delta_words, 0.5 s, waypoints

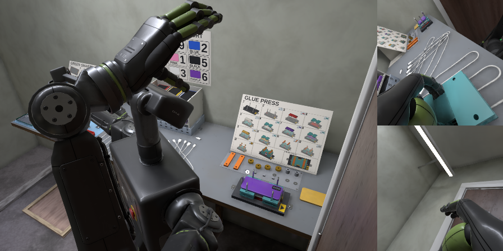R 1 149 436, 72 39 57, 32 -92 22, 96, tips 15 -12 123, 21 106 124, 4 106 125, -13 107 122, -28 104 102. L -343 892 1213, 2 100 -1, -88 2 47, 52, tips 15 -11 124, 24 -79 125, 7 -79 125, -10 -41 59, -21 -41 54. Base. Camera 920, -2 55 83, 100 4 0

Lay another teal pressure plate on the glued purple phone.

R near 1t500500500 L right 90 up 40 near 61 cw 13 close 15t500493500i500503500m500504500r500500500l500500500 B500500500
